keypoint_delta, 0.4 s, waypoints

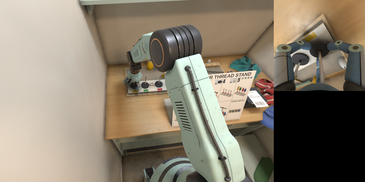R -18 666 527, -4 100 4, -51 -5 86, 47, tips 0 -32 134, 27 16 133, -27 15 133. Base. Camera 707, 0 81 59, 100 0 0

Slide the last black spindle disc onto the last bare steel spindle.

R500506500493498512507500489t500506498i494495498m505498498
